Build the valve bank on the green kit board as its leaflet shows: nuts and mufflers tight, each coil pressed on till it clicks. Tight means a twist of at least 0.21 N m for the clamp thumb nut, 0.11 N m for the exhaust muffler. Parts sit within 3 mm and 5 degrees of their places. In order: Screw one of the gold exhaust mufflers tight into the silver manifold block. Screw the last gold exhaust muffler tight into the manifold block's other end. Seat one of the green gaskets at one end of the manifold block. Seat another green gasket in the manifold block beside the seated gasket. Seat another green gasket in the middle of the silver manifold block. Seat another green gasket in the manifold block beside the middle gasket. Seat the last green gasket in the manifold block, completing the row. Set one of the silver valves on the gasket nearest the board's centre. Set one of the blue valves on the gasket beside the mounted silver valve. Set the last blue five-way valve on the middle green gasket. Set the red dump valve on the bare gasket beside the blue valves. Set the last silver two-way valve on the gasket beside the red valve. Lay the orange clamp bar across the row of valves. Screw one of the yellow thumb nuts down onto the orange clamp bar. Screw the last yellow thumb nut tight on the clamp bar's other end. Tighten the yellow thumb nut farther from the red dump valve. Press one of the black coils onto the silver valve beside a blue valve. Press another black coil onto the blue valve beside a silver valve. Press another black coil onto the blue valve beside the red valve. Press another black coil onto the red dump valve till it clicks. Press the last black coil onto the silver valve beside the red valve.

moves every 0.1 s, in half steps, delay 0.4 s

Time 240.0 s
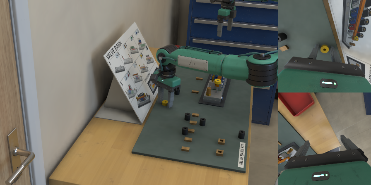C527 R613673764500600500558500582110e703626788 L531703628500600500432500573040e607638575

L502472501
L503458499
L504458500
hold
L502492501
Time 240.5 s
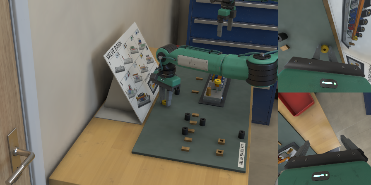C527 R613673764500600500558500582110e703626788 L531702628501600500432500573025e607638575

hold
hold
L516492511500488500500
L533484527500470500500
L557476550500446500500e504490493
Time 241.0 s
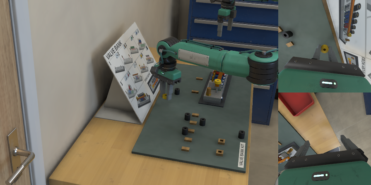C527 R613673764500600500558500582110e703626788 L531696628500600500432500573025e607636574

L578470569500426500500e503488495
L591466578500416500500e499492502
L594466582500412500500e493492512
L591468583501412498500
L591466583501412498500
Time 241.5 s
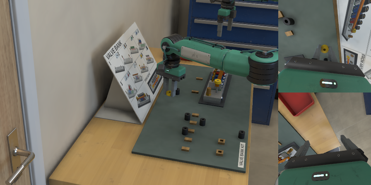C527 R613673763500600500558500582110e703626788 L537694634500600500418500557025e608635573

L593464584501410498500
L594468582499410497500
L594468582501410498500
L593468584501412498500e482490556
L591468583500412500500e482486561
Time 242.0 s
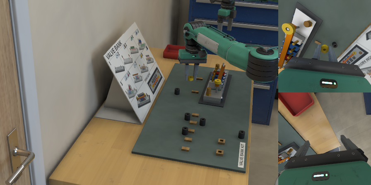C527 R613673764500600500558500582110e703626787 L560686655499600500402499481025e607633574

L590470580500412500500e482488570
L590482578500414500500e486494570
L581494573501424498500
L553516545501452498500
L521530516
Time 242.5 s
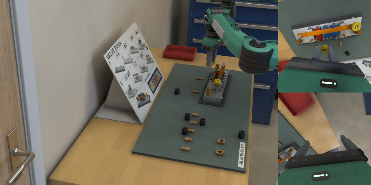C527 R613672764500600500558500582110e703626787 L584677677499600500447499415025e603630587

L504524500
L501510498
hold
hold
hold
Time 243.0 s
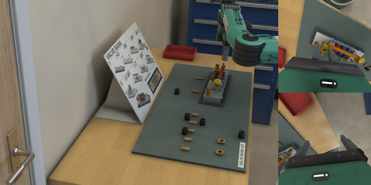C527 R613673764500600500558500582110e703626787 L600679692500600499497499400025e601631600

hold
hold
hold
hold
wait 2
L503500499
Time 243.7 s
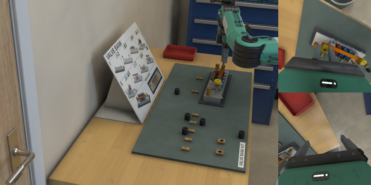C527 R613673764500600500558500582110e703626787 L600680692500600500497500400025e601632600

L504504500501500503500
L504508500
L502510501
L502514501
L503518499
L503512499
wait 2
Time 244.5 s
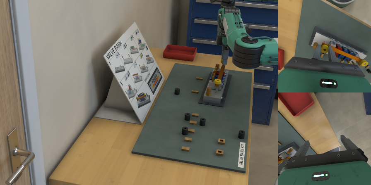C527 R613673764500600500558500582110e703626787 L600683692499600500497500400025e601633599

L503502499500544500500
L503502499500590500500e500500504
L503502499497610501500
L502502501497612501500
L502502501498614499500e499498502
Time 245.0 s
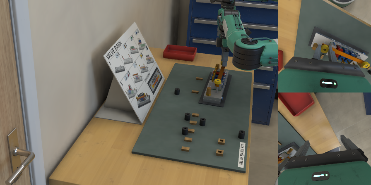C527 R613673764500600500558500582110e703626787 L600685692499600500494500400025e601634599

L502502501499614502500
L503502502499614502500
L503502502497612501500e499498506
L503502502497612501500
L503502502499614502500
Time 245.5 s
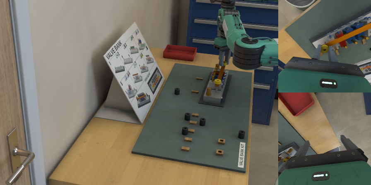C527 R613673763500600500558500582110e703626787 L599685692499600500413500451025e601633599

L504502500499614502500
L504502500499612502500e500496509
L504502500499612502500
L504502500499614502500
L504502500499614502500
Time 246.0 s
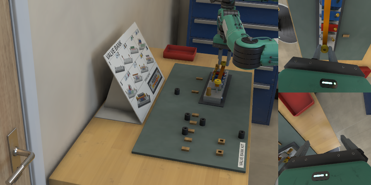C527 R613673763500600500558500582110e703626787 L599685692499600500413499549025e601633599

L504502500499614502500e499496506
L504502500499612502500
L504502500499612502500
L504500500497614501500
L505500498497614501500e499496506
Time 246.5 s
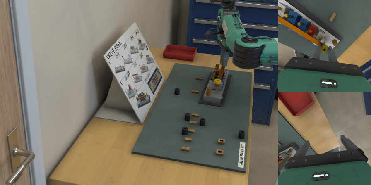C527 R613673764500600500558500582110e703625788 L599685692499600500497500600025e601633599

L505500498499612502500
L505500498497606501500
L505500498497568501500
L505500498499526502500
hold
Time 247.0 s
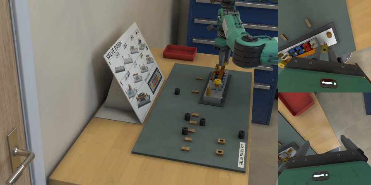C527 R613673764500600500558500582110e703626787 L599685692499600500584501555025e601632599

hold
L504500497500500500515
hold
L503500499499500502500
hold
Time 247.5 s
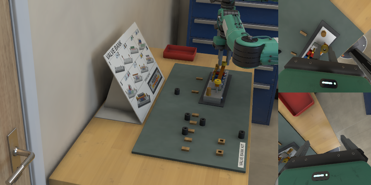C527 R613673764500600500558500582110e703626787 L599685692499600500598501518025e601632599

L503498502500476500500
L502496501500432500500e499496506
L503496499500400500500
L503496499500390500500
L503498499502388501500
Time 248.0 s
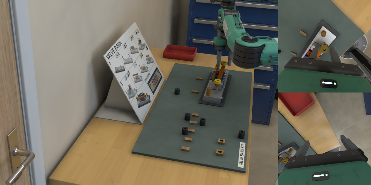C527 R613673764500600500558500582110e703626787 L600685692499600500598501519040e601632599

L502498501502388501500e500502504
L502498501500388500500
L502498501500388500500
L503500499500388500500e500504504
L503498499502388501500
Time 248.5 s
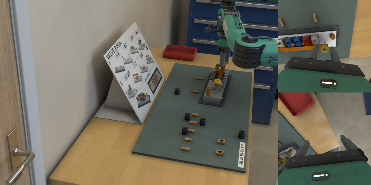C527 R613673764500600500558500582110e703626787 L600685692499600500544500590040e601632599

L503498499502388501500e500500504
L504498500500388500500
L502496501500388500500e499502506
L502498501500388500500
L502498501500388500500e499500502
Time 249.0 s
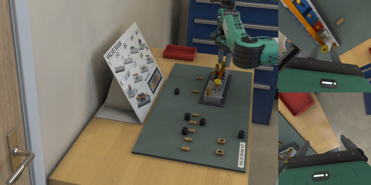C527 R613673764500600500558500582110e703625788 L600685692499600500446499584040e601633599

L503496499502388501500
L503498499502388501500
L503498499501388498500e500504504
L502498501501388498500
L502498501502388501500
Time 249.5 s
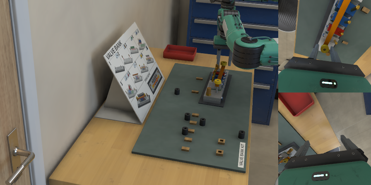C527 R613673764500600500558500582110e703626787 L599685692499600500400499497040e601633599

L504498500502388501500e500504504
L503498499500388500500
L503498499500388500500e499500502
L503498499500388500500
L502496501502388501500
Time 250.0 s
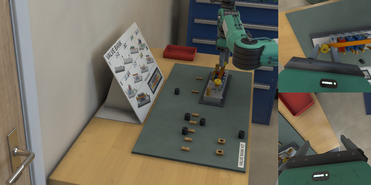C527 R613673764500600500558500582110e703626787 L599685692499600500451499413040e601634599

L502496501502388501500e500502504
L504498500502388501500
L503498499500388500500
L503500499500412500500e500504504
L502498501502456501500
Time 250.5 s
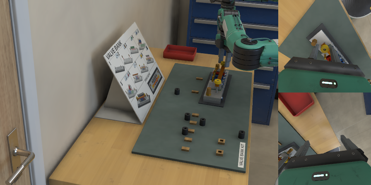C527 R613673764500600500558500582110e703626787 L599685692499600500550500413040e601634599

L502498501502488501500
L503498499
hold
L503496499500500500460
hold
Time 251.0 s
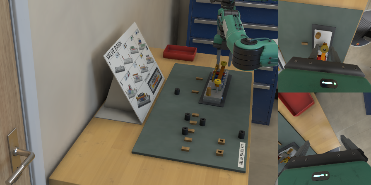C527 R613673764500600500558500582110e703625788 L599685692499600500594501467040e601634599

hold
hold
L504498500500526500500
L504498500500570500500
L504498500500600500500e499494506
L504498500497610501500
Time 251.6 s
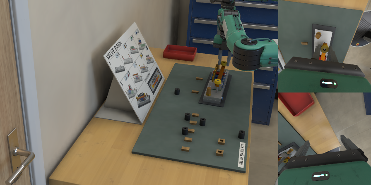C527 R613673764500600500558500582110e703625788 L599685692499600500595501467027e601634599

L504498500497612501500
L504498500500614500500
L504498500498614499500e500500504
L504498500498612499500
L504498500498612499500
